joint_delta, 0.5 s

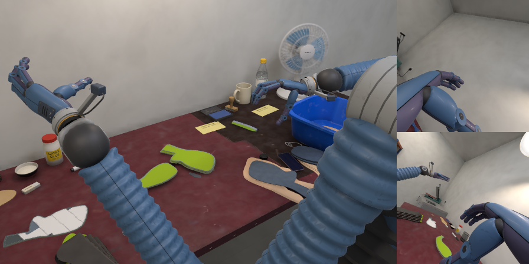R joints 61 55 -84 127 16 -6 63, 540 1 1026, 15 70 -70, 44 58 68, 96, tips 15 -14 142, 23 97 142, 6 97 142, -10 98 137. L joints 7 23 40 122 54 -35 57, 600 617 1276, 87 -47 14, -40 -85 -35, 116, tips 15 27 139, 23 -111 142, 6 -111 142, -11 -111 137. Torso joints 473. Camera -229 779 1550, 73 -48 -49, -56 -83 -2

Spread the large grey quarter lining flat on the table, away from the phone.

R686476279493475501396501t500500500i500500500m500500500r500500500 L500500500500501500500500
